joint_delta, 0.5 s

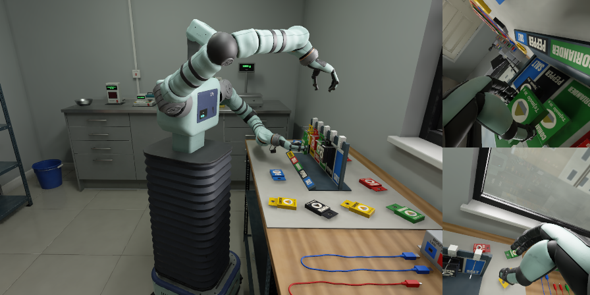R joints 123 45 -89 80 -103 70 -126, 565 12 431, 2 34 -94, 100 0 2, 34, tips 12 16 104, 18 63 105, 3 63 105. L joints 19 55 -50 121 -36 -54 22, 489 221 128, 91 41 0, -41 91 0, 51, tips 13 -9 105, 17 -72 106, 3 -72 106. Torso joints 301. Base. Camera 650 -1030 538, -41 85 -33, 90 43 0

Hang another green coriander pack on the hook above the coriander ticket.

Rt500500500i500500500m500500500 L518502505460486531509485t501488499i500507500m500505499 B500500500
